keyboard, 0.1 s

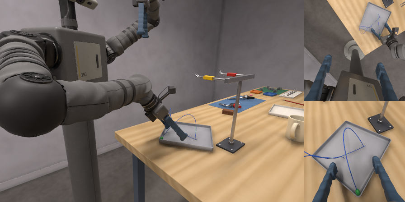R 97 301 618, 58 76 28, 43 0 -90, 101. L -40 -95 817, 0 100 0, -10 0 -99, 124. Camera 348, 0 27 96, 100 0 0

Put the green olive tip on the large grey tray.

R> a1 r4 s1 z23
